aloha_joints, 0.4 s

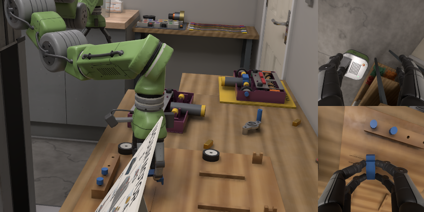R joints 39 10 39 55 131 132 -14, 462 -502 62, 0 0 -100, -29 96 0, 16, tips 19 -16 146, 18 15 146, -18 15 146, -18 -17 146. L joints 88 -37 74 72 126 140 -119, 90 528 86, 0 1 -100, 92 39 0, 126, tips 18 74 147, 18 -74 147, -18 -74 147, -18 74 147. Torso joints 732. Base. Camera 557 -1329 524, -9 93 -35, 99 11 4
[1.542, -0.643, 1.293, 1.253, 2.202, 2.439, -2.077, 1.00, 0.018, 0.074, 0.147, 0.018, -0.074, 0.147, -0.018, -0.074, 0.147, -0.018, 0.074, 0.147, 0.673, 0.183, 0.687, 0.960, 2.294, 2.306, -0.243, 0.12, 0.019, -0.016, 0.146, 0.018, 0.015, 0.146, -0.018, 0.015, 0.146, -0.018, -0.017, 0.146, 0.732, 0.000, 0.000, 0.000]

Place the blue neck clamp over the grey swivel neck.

[1.543, -0.640, 1.291, 1.251, 2.203, 2.439, -2.077, 1.00, 0.018, 0.074, 0.147, 0.018, -0.074, 0.147, -0.018, -0.074, 0.147, -0.018, 0.074, 0.147, 0.625, 0.096, 0.857, 0.965, 2.175, 2.485, -0.399, 0.01, 0.019, 0.005, 0.136, 0.018, -0.014, 0.130, -0.018, -0.013, 0.131, -0.018, 0.012, 0.130, 0.732, 0.000, 0.000, 0.000]
